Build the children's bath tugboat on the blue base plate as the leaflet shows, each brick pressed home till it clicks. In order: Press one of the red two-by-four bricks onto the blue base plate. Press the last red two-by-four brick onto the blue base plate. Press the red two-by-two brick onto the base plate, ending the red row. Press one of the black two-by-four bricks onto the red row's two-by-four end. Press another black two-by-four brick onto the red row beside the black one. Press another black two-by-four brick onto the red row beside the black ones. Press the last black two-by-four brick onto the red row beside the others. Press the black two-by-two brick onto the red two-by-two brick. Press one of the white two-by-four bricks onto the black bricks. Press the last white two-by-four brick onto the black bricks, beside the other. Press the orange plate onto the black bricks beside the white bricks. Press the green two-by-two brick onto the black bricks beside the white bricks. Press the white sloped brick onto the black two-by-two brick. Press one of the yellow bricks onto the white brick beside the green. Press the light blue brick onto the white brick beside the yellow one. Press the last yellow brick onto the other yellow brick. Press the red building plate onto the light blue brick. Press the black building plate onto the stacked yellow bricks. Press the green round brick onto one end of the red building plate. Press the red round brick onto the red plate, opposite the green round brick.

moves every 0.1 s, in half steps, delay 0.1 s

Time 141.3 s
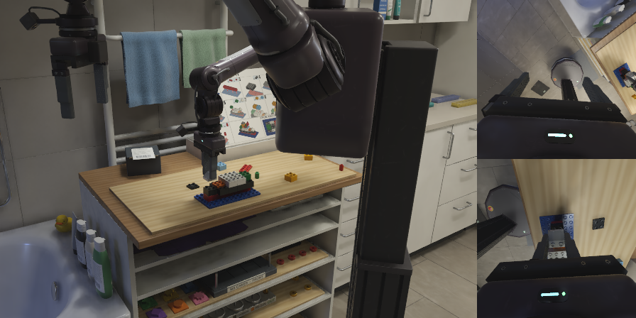C521 R480633564500600500445500583031e532537609 L430553453500600500522500598110e484476399

hold
R503498497
hold
R503504499
R499518502500498500500
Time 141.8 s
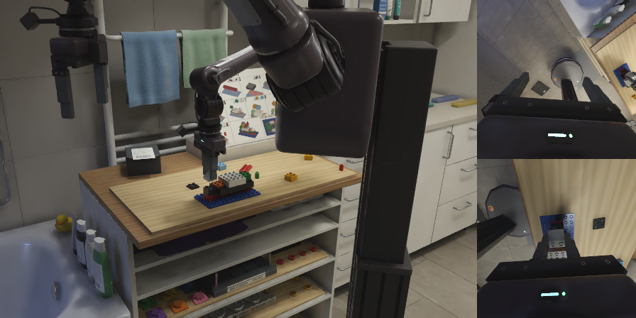C521 R480633564500600500445500583031e532537609 L430553453500600500522500598110e484476399

R499528502
R500526500
R502518501
R504510500
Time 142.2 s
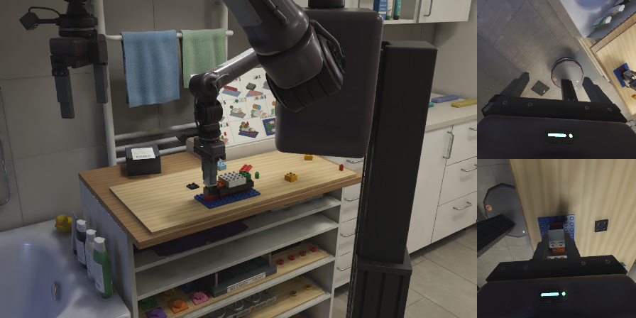C521 R480638565500600500444500583031e531539609 L430553453500600500522500598110e484476399

R506504501
R505500498
hold
R502500501
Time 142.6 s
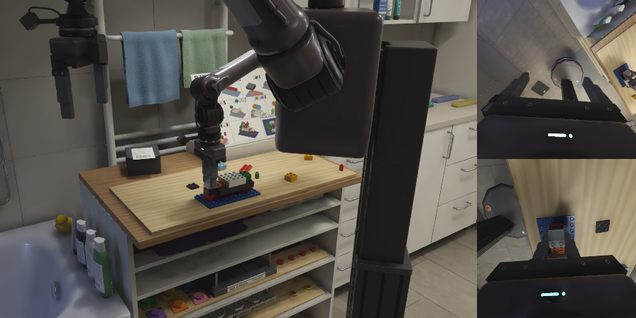C521 R481639565500600500444500583031e532540609 L430553453500600500522500598110e484476399

R500500500
R501500498
R500500496
R499500497
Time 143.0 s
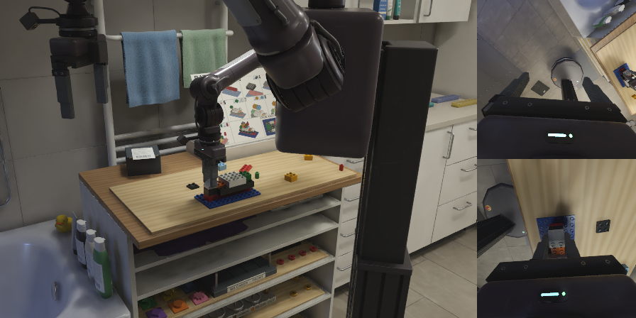C521 R481639565500600500444500583031e531540609 L430553453500600500522500598110e484476399

R498502499
R498508499
R501514498
R503518499
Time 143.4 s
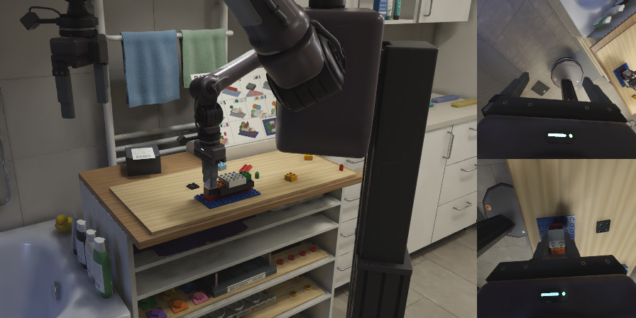C521 R481639565500600500444500583031e531540609 L430553453500600500522500598110e484476399

hold
R502506501
R502502501
R503500499e496494498
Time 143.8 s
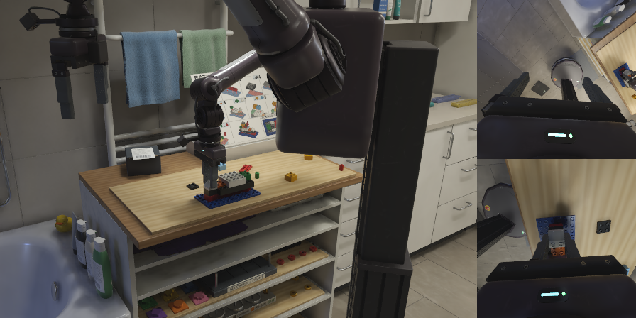C521 R481640565500600500444500583031e531540609 L430553453500600500522500598110e484476399

hold
hold
hold
R503500499500500500516
hold
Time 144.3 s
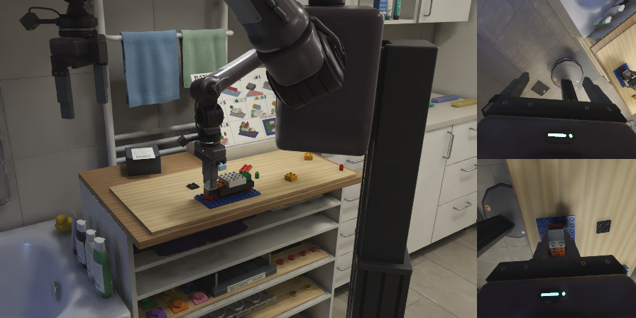C521 R481640565500600500444500583031e531539609 L430553453500600500522500598110e484475399

hold
hold
hold
hold
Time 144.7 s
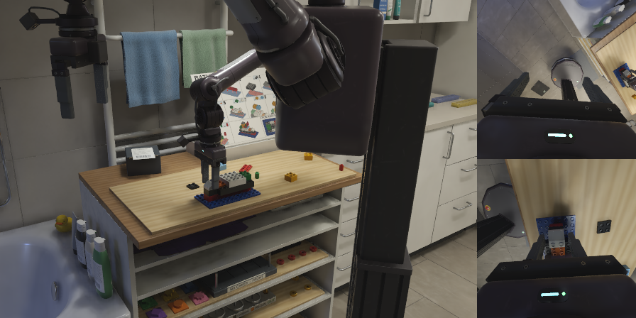C521 R481640565500600500444500583047e531539609 L430553453500600500522500598110e484475399

R503492499
R503476499
R511462505
R536460522500498500500
R563466540500496500500
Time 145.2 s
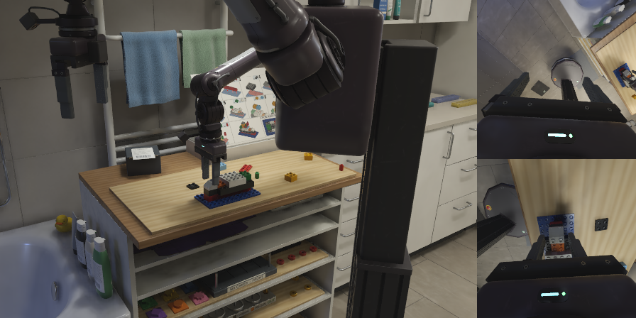C521 R482636565500600500444500583047e533538609 L430553453500600500522500598110e484475399

R583478551500496500500
R592492555500496500500
R593500557500494500500
R589504556500494500500
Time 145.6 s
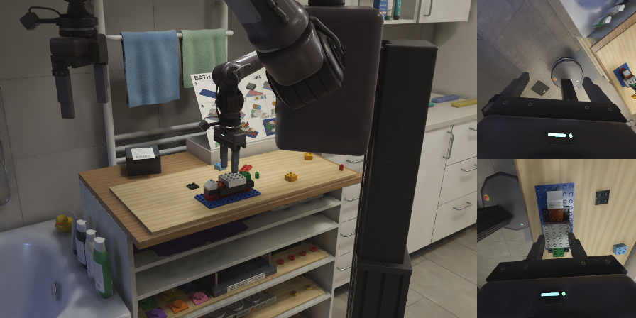C521 R498631576500600500441500581047e556533612 L430553453500600500522500598110e484475399

R589506556500494500500
R589508556500494500500e604478466
R592510555501494498500e593484461
R592512555500494500500
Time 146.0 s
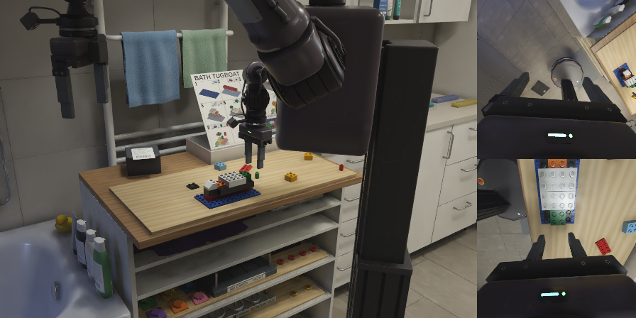C521 R517633589500600500438500578047e581528606 L430553453500600500522500598110e484475399

R589516556500494500500
R588520553500494500500
R581524550502496501500
R569528543502496501500
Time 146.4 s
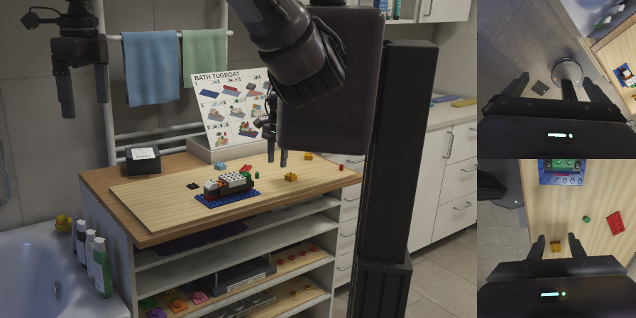C521 R537636601500600499434501575047e597522596 L430553453500600500522500598110e484475399

R546528529
R527520514
R511510505
hold
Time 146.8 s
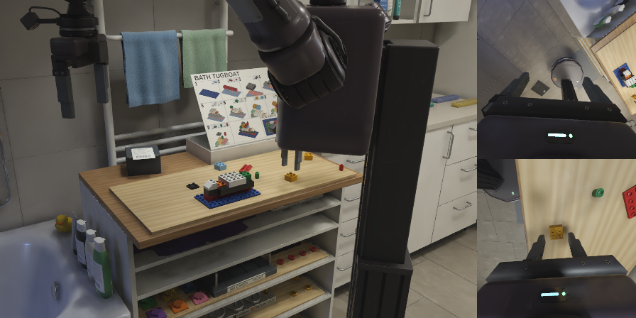C521 R548642608500600500433500574047e599520594 L430553453500600500522500598110e483475399

hold
hold
hold
R501498498
R496500498e499506502
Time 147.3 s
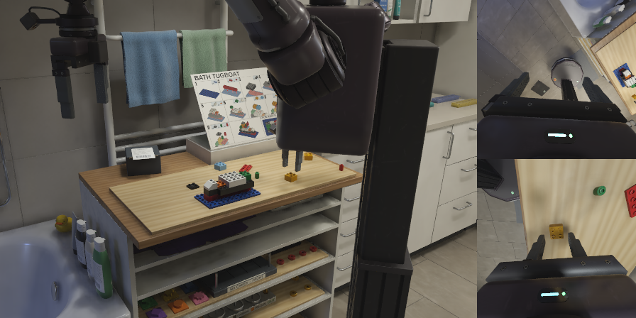C521 R548643608500600500433500574047e599520594 L430553453500600500522500598110e483475399

R494500499e499510502
Re499506502
hold
hold
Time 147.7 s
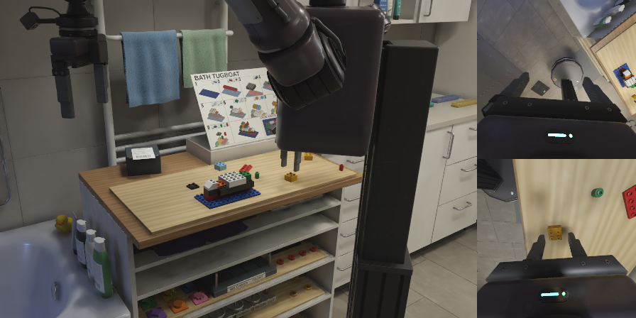C521 R547643609500600500433500574047e599521594 L430553453500600500522500598110e484475399

hold
R504514495
R507532494
R504538495
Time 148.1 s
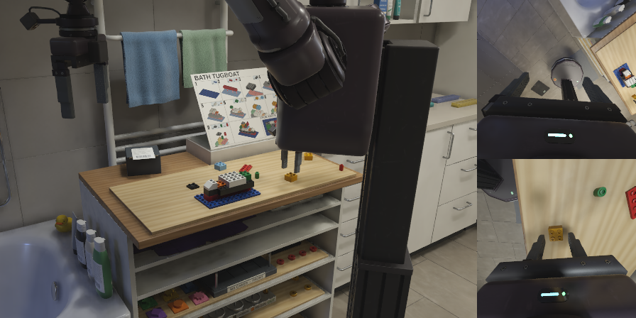C521 R548645608500600500433500574047e599522595 L430553453500600500522500598110e484475399

R503534499
R501518498
R501504498
hold
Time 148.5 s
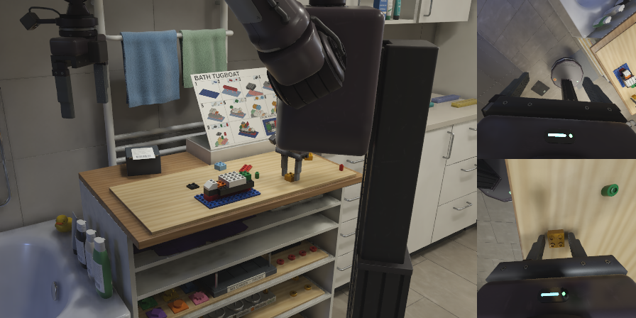C521 R548651608500600500433500574047e595524598 L430553453500600500522500598110e484475399

hold
R502498496501500498460
R501498498501500498460
R501498498500500500460
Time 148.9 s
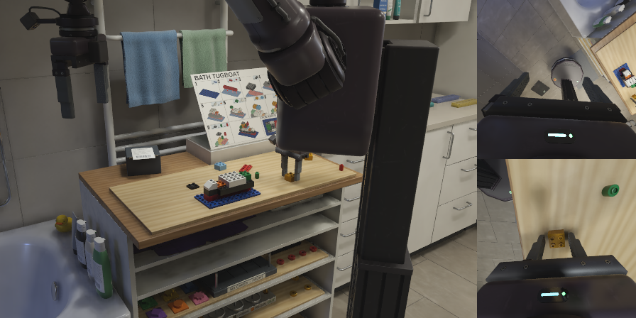C521 R548651608500600500433500574047e595524598 L430553453500600500522500598110e484475399

hold
hold
R503498497500500500462
hold
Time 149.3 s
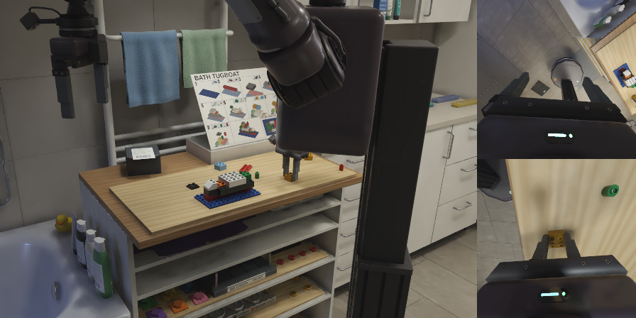C521 R548651608500600500433500574031e595524598 L430553453500600500522500598110e484475399

R501500498
R501496498
R499480497
R495462496
R477444482500504500500
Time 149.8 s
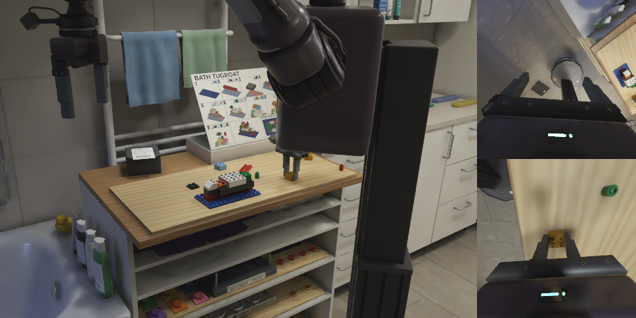C521 R548650608500600500433500574031e595523597 L430553453500600500522500598110e484475399

R455434468500506500500e513502490
R434438456500506500500
R420446448500506500500
R413456443500508500500
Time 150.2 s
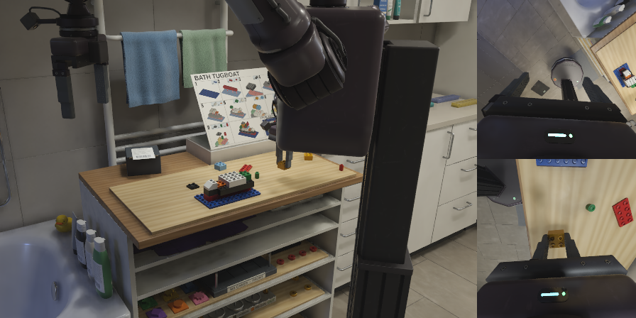C521 R539637602500600500436500576031e598523596 L430553453500600500522500598110e484475399

R412466442500508500500
R410472442500508500500
R412476441500508500500
R412480441500506500500
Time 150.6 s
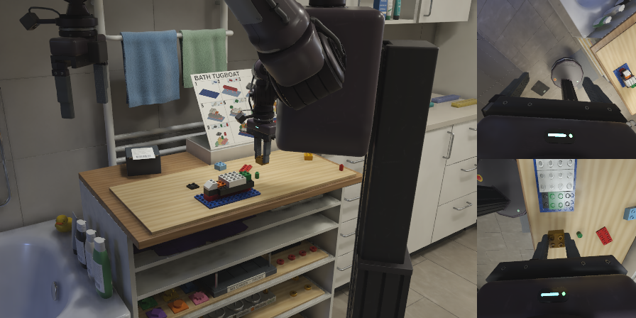C521 R519629590500600500440500580031e584527605 L430553453500600500522500598110e484475399

R419488446500506500500
R441502460
R465510474500502500500
R488508488
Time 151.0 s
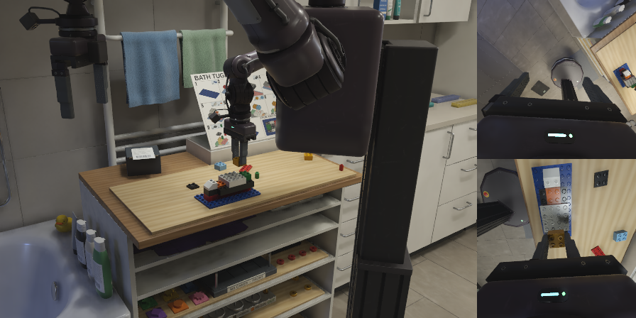C521 R502627579501600500444500583031e562532611 L430553453500600500522500598110e484475399

hold
hold
hold
R503512499
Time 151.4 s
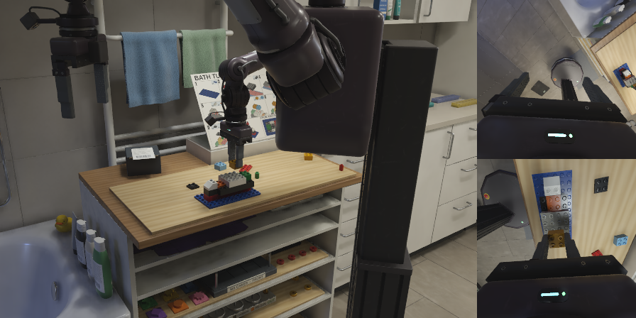C521 R500628578500600500444500583031e559533612 L430553453500600500522500598110e484475399

R504524502500502500500
R504524502
R503518499
R503512497
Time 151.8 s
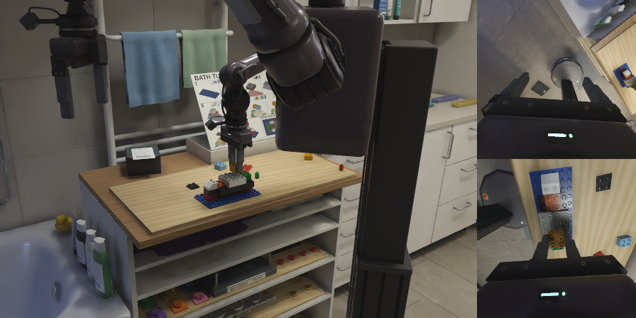C521 R500632579501600500445500583031e559533612 L430553453500600500522500598110e484475399

R503508497
R502502496
R502500494
R499500497
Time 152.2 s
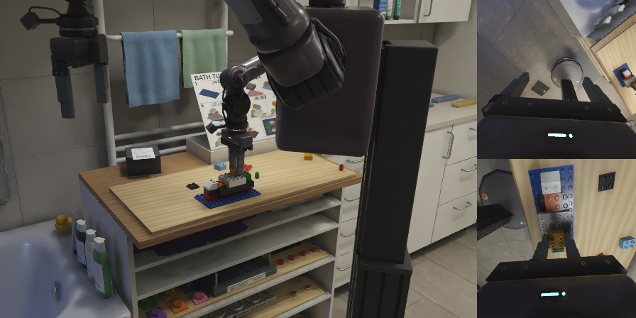C521 R501634578500600500445500583031e558534612 L430553453500600500522500598110e484475399

R497500501
R498500499
R501500494
R500500496
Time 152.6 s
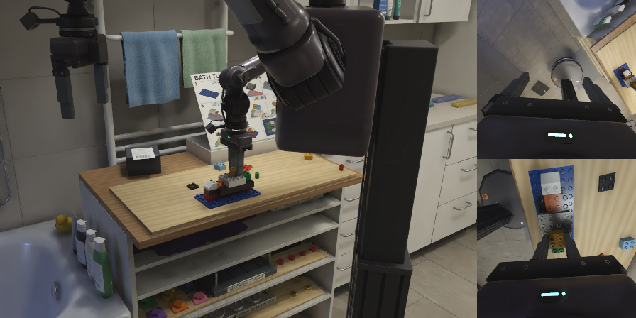C521 R500634578501600500445501583031e558534612 L430553453500600500522500598110e484475399

R498500499
R498506499
R501512498
R503516499
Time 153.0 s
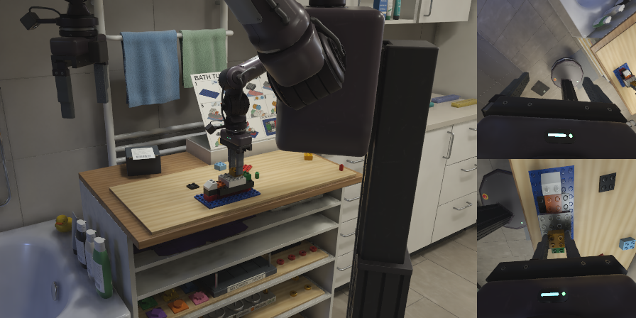C521 R500635578501600500445501583031e557534612 L430553453500600500522500598110e484475399

R504516502
R504508502
R504502502
R502500501
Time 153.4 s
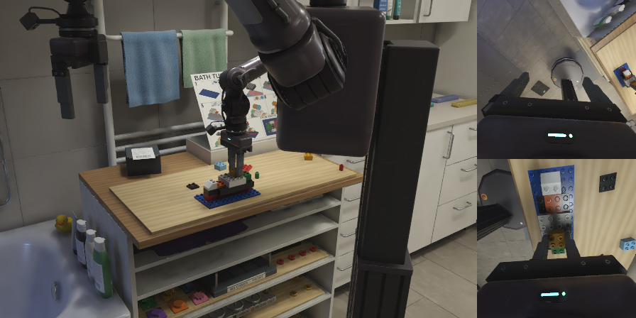C521 R500635578501600500445500583031e557534612 L430553453500600500522500598110e484475399

hold
hold
hold
R503500499502500501516
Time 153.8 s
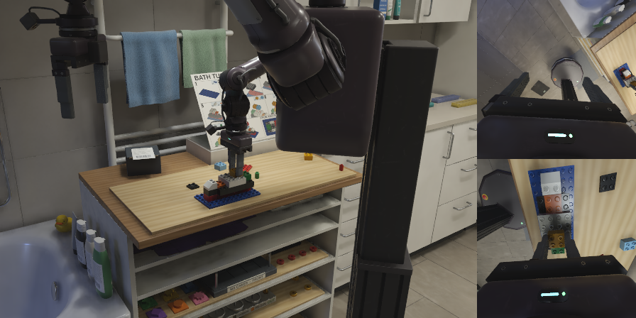C521 R500635578501600500445501583031e557534612 L430553453500600500522500598110e484475399

hold
hold
hold
hold
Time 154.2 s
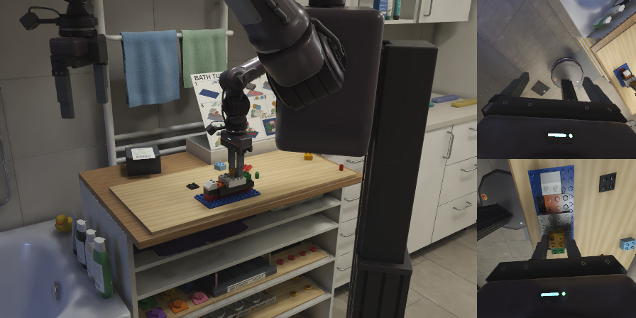C521 R500635578500600500445500583040e558534612 L430553453500600500522500598110e484475399

hold
R503494499
R501480498
R498466504
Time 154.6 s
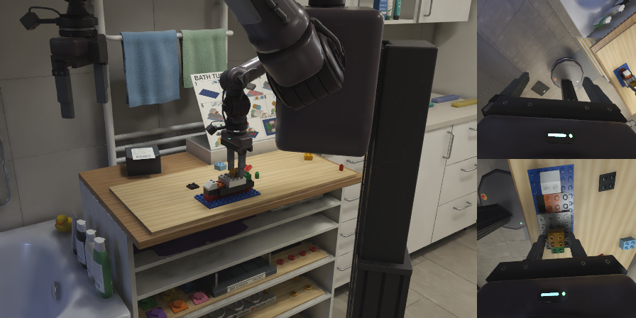C521 R500635578500600500445500583047e558534612 L430553453500600500522500598110e484475399

R492462534500498500500
R484466567500494500500
R478482591500492500500
R474498600500492500500
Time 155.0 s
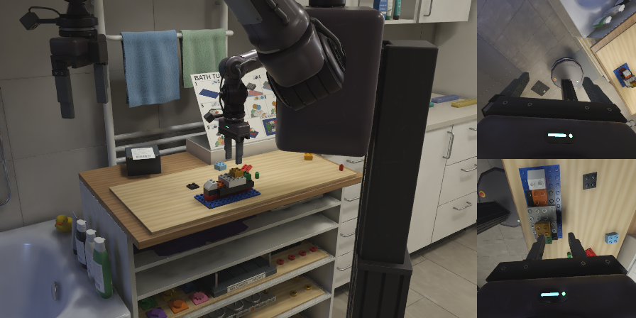C521 R498628586500600500443500582047e562532611 L430553453500600500522500598110e484475399

R473508604500492500500
R473512604500490500500
R474520602502490501500
R474526596502492501500e456504505
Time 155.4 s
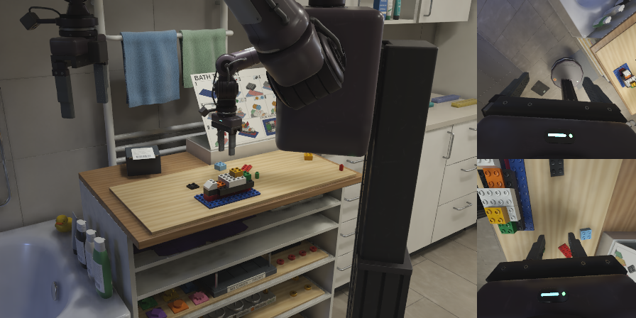C521 R491630612500600499437501577047e560532611 L430553453500600500522500598110e484475399

R477536588502492501500e446504505
R479544578502492501500e444512500
R487544551
R497536523502498501500
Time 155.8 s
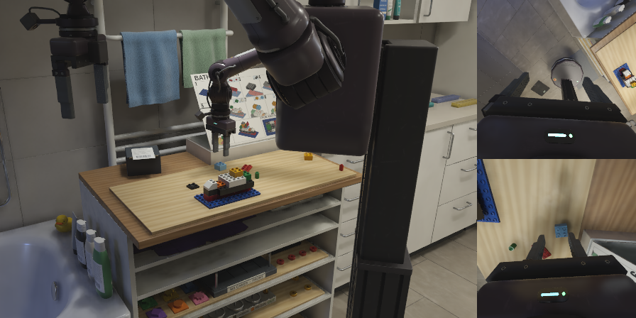C521 R486639631501600499432501574047e550534612 L430553453500600500522500598110e484475399

R499518506502498501500
hold
R502498496
hold
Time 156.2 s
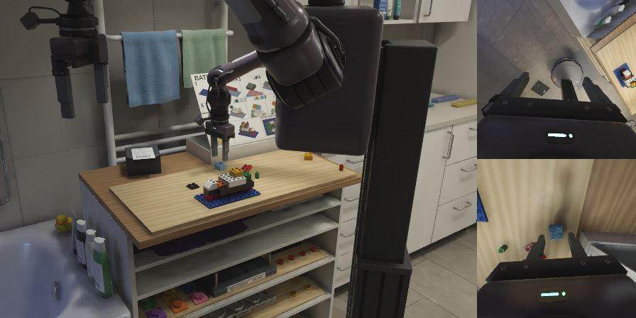C521 R486643633501600500431500573047e547536612 L430553453500600500522500598110e484475399

R501502498
R501516498
R503530497
R503536497
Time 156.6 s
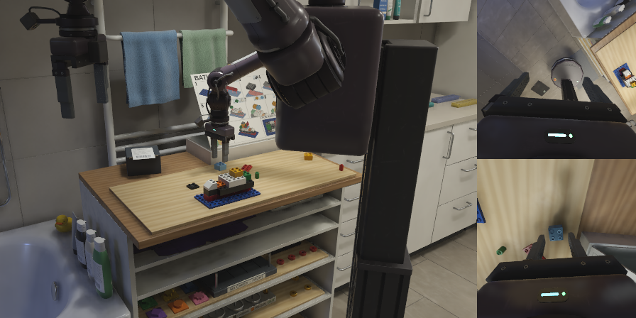C521 R486645633501600500432500573047e546536612 L430553453500600500522500598110e484475399

R503532497
R502518496
R501504498
hold
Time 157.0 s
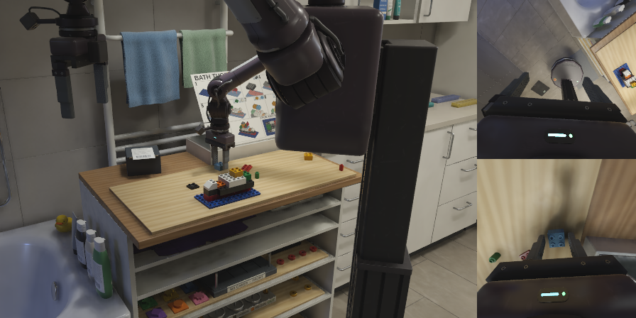C521 R486651632501600500432500573047e544539611 L430553453500600500522500598110e484475399

hold
R503498497500500500460
R502498496500500500460
R501498498500500500460
hold
R502496496500500500460
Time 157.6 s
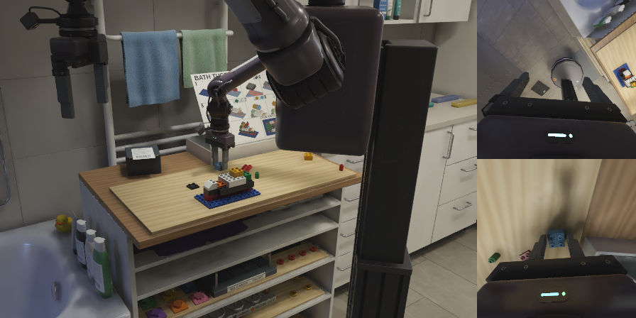C521 R486651633501600500432501573034e543539611 L430553453500600500522500598110e484475399

R502496496
R503494499
R503482499
R501466494
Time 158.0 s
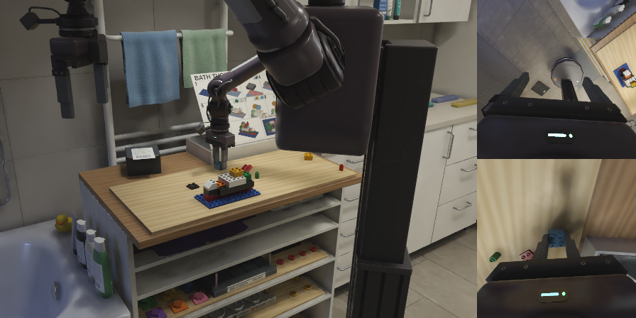C521 R486651633501600500432501573031e544539611 L430553453500600500522500598110e484475399

R504446476502502501500
R507434453502504501500
R510434432500506500500
R512442416498506499500
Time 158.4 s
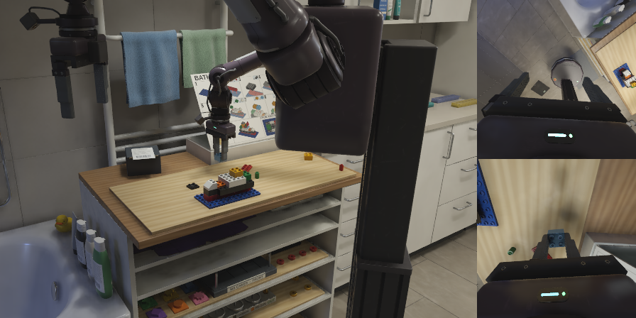C521 R487639626500600501433499574031e550535612 L430553453500600500522500598110e484475399

R512452407498508499500
R512460405500508500500
R513466403500508500500
R512470401498508499500
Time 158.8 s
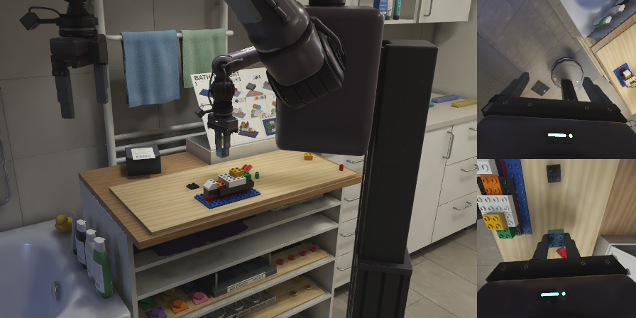C521 R489629606500600501438499578031e557533612 L430553453500600500522500598110e484475399

R513476399498508499500
R514482397498506499500
R514492402500506500500
R511502413500506500500
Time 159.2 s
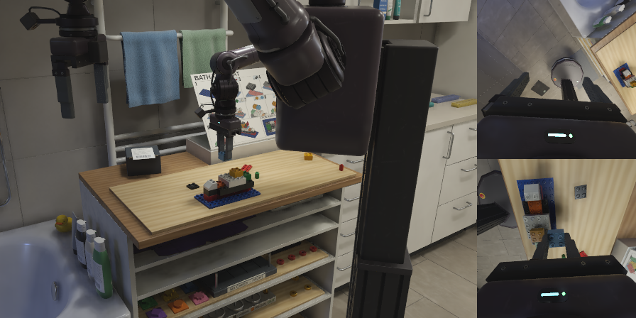C521 R492625584500600500442500582031e556533612 L430553453500600500522500598110e484475399

R508514440e462502501
R505520467498502499500e472502499
R501512487
hold
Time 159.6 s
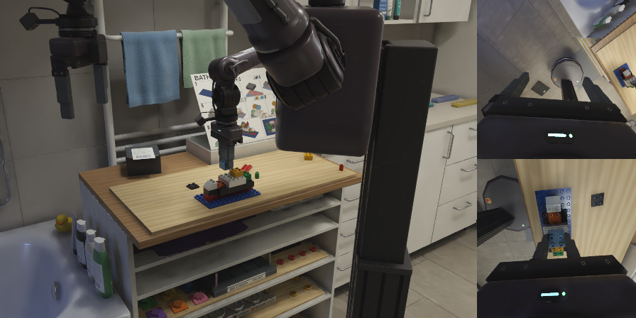C521 R493628573500600500444500583031e550533612 L430553453500600500522500598110e484475399

R503500499
hold
hold
R503512499
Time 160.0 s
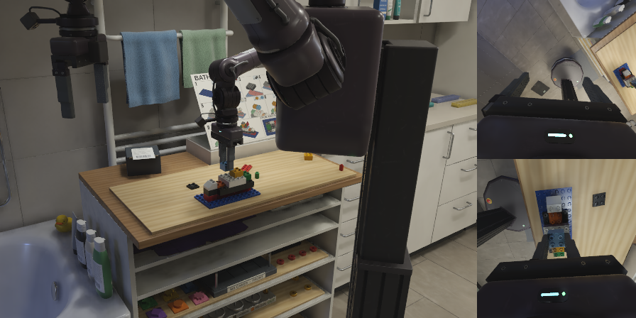C521 R493628573500600500444500583031e550534612 L430553453500600500522500598110e484475399

R504524502
R506526502
R506520501
R506512501
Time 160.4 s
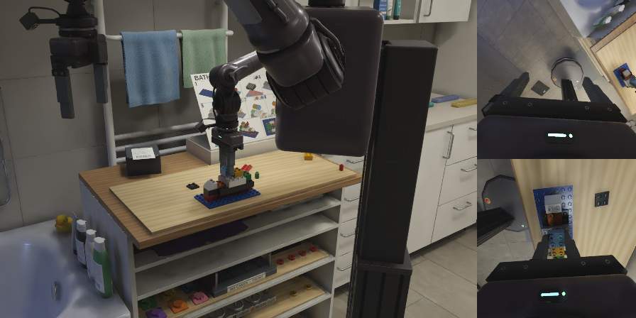C521 R494633574501600500444501583031e550535612 L430553453500600500522500598110e484475399

R504506500
R503504497
R504502495
R501500498
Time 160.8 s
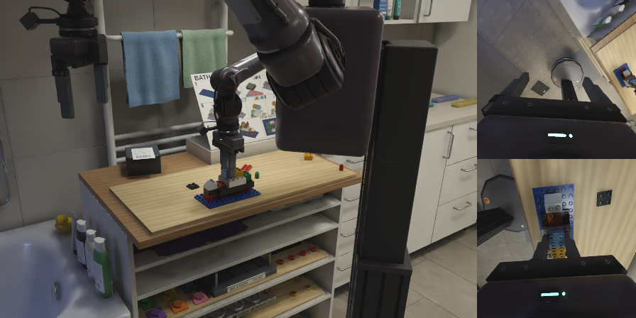C521 R494635574500600500444500583031e550535612 L430553453500600500522500598110e484475399

R500500500
R499500497
R500500496
R499500497
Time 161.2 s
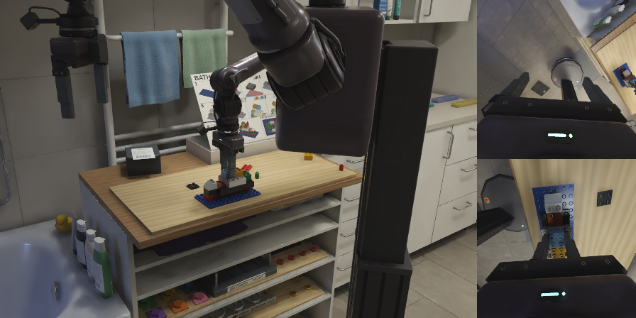C521 R494635574500600500444500583031e549535612 L430553453500600500522500598110e484475399

R496500498
R498506499
R501510498
R501516498
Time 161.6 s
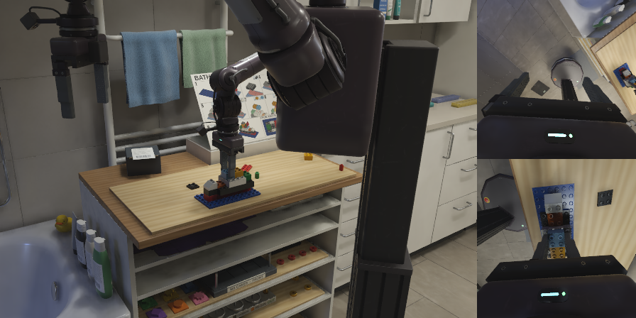C521 R494635574501600500444501583031e549535612 L430553453500600500522500598110e484475399

R503516499
R503508499
R503502499
R503500499
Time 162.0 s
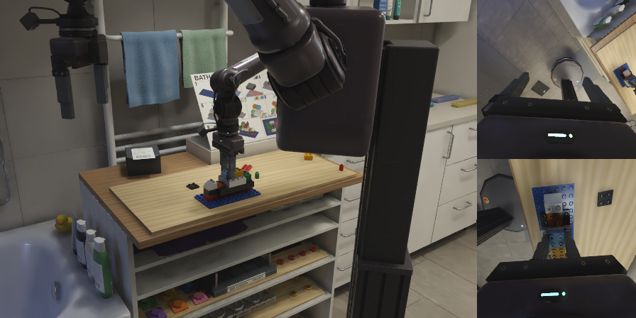C521 R494636574500600500444500583031e549536612 L430553453500600500522500598110e484475399

hold
hold
hold
R503500499500500500516
